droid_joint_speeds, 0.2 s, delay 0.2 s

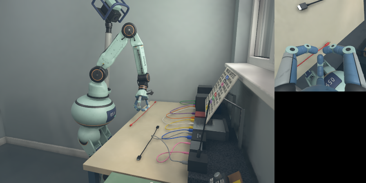R joints -18 26 138 112 -40 47, 304 -43 87, 6 -58 -81, -83 -48 28, 15, tips 0 -15 133, 13 8 133, -13 8 132. Torso joints 286. Base. Camera 692 -1206 487, -32 92 -21, 95 32 -3

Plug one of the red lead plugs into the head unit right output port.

[0.10, 0.25, 0.13, -0.38, 0.15, 0.56, 0.89, 0.000, 0.000, 0.000, 0.000, 0.000, 0.000, 0.000, 0.000, 0.000, 0.000, 0.000, 0.000, 0.00]
